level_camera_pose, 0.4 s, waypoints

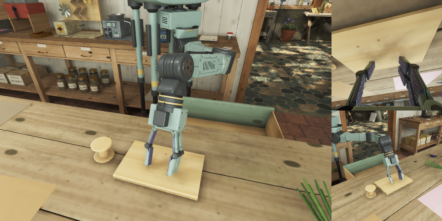R -14 373 325, -16 86 -48, 88 -9 -46, 60. Camera 414, 0 55 84, 100 0 0
R497593331484586452588491454060

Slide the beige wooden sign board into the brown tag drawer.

R493589323483582445590490458060
